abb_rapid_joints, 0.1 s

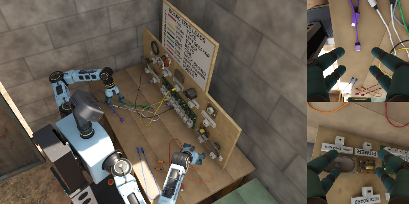R joints 94 111 -80 137 85 -56 -71, 434 -367 169, 71 13 -69, -17 98 0, 65, tips 19 -41 131, 19 41 131, -19 41 131, -19 -41 131. L joints 83 78 -70 128 111 -88 -138, 357 220 115, -4 -32 -95, 99 -15 0, 44, tips 19 30 131, 19 -30 131, -19 -30 131, -19 30 131. Torso joints 574. Base. Camera -174 -710 1318, 45 49 -75, 74 -68 0
T_ROB_R: MoveAbsJ [94.2,111.4,-80.1,136.8,85.4,-56.3,-70.8], vmax, fine, tool0;
T_ROB_R: g_MoveTo 65.3;
T_ROB_R: Set_thumb [18.8,-40.6,130.7];
T_ROB_R: Set_index [18.6,40.9,131.2];
T_ROB_R: Set_middle [-18.6,40.8,131.2];
T_ROB_R: Set_ring [-18.6,-40.9,131.0];
T_ROB_L: MoveAbsJ [82.8,78.4,-70.0,127.7,110.8,-88.3,-137.7], vmax, fine, tool0;
T_ROB_L: g_MoveTo 44.1;
T_ROB_L: Set_thumb [18.9,30.4,131.4];
T_ROB_L: Set_index [18.6,-30.0,130.9];
T_ROB_L: Set_middle [-18.6,-30.2,130.9];
T_ROB_L: Set_ring [-18.6,29.8,131.1];
Set_torso [574.5];
Set_base [0.0,0.0,0.0];

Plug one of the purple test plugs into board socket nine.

T_ROB_R: MoveAbsJ [95.1,111.0,-79.8,136.6,85.9,-57.3,-70.8], vmax, fine, tool0;
T_ROB_R: Set_thumb [18.8,-40.8,130.7];
T_ROB_R: Set_index [18.6,40.7,131.1];
T_ROB_R: Set_middle [-18.6,41.0,131.2];
T_ROB_R: Set_ring [-18.6,-41.1,131.0];
T_ROB_L: MoveAbsJ [83.3,78.3,-69.4,127.7,111.4,-89.0,-137.3], vmax, fine, tool0;
T_ROB_L: g_MoveTo 43.8;
T_ROB_L: Set_thumb [18.9,29.5,130.6];
T_ROB_L: Set_index [18.6,-30.2,131.2];
T_ROB_L: Set_middle [-18.6,-30.1,131.3];
T_ROB_L: Set_ring [-18.6,29.9,131.5];
Set_torso [556.4];
Set_base [-0.1,0.0,0.0];
